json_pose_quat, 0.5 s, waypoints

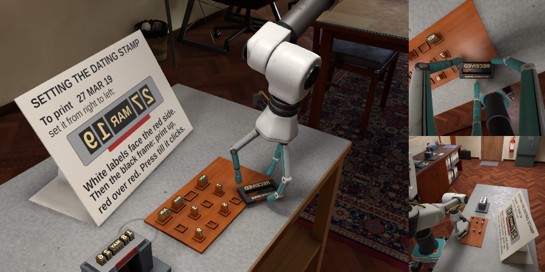R 417 -158 34, 17 -3 -99, -91 -39 -14, 77, tips 0 -45 199, 39 22 199, -39 22 199. Base. Camera 190 571 650, 37 -75 -55, -89 -45 0
{"arm": {"position": [0.417, -0.158, 0.034], "rotation": [0.035, -0.829, 0.553, -0.078], "gripper": 0.077, "thumb": [0.000, -0.045, 0.199], "index": [0.039, 0.022, 0.199], "middle": [-0.039, 0.022, 0.199]}, "base": [0.000, 0.000, 0.000]}

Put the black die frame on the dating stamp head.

{"arm": {"position": [0.419, -0.158, 0.022], "rotation": [0.035, -0.825, 0.558, -0.078], "gripper": 0.073, "thumb": [0.000, -0.043, 0.199], "index": [0.037, 0.021, 0.199], "middle": [-0.037, 0.021, 0.199]}, "base": [0.000, 0.001, 0.000]}
